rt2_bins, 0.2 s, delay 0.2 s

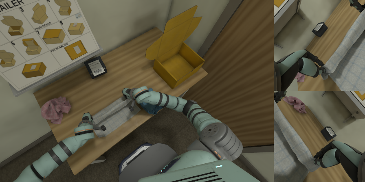R 480 -149 89, 0 0 -100, 99 17 0, 0, tips 11 33 104, 18 43 106, 3 42 105. L 484 101 89, 0 1 -100, -98 22 0, 0, tips 14 -34 104, 19 -45 106, 2 -38 104. Base. Camera 196 24 897, 32 -28 -91, -60 -80 3

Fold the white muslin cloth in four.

0 128 128 128 128 128 128 255 128 128 128 128 128 128 128 128 128 128 128 128 128 128 128 255 128 128 128 128 128 128 128 128 128 128 128 128
